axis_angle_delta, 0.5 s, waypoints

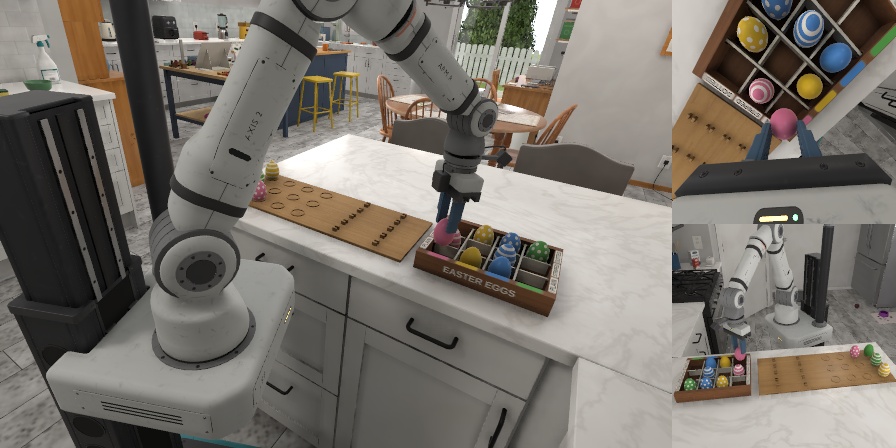R 467 297 106, -1 0 -100, 37 -93 0, 35. Base. Camera 322 -434 475, -11 87 -48, 99 15 6

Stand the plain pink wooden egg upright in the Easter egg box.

position: 0.5 -0.3 0.0; rotation: -0.46 -0.87 -0.16 0.3; gripper: 3.4
base: 0.0 0.0 0.0
